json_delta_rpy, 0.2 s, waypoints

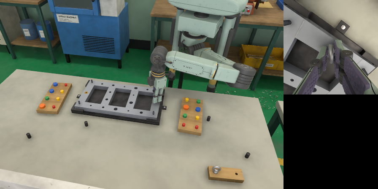R 551 -60 64, 0 0 -100, 61 79 0, 12. Base. Camera 1320 262 806, -67 -35 -66, -47 88 1

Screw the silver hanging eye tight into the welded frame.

{"arm": {"position": {"x": 0.7, "y": 0.2, "z": -0.4}, "rotation": {"roll": 0.0, "pitch": 0.0, "yaw": -0.6}, "grip": 0.19}, "base": {"forward": -0.1, "left": -0.1, "turn_left": 0.0}}
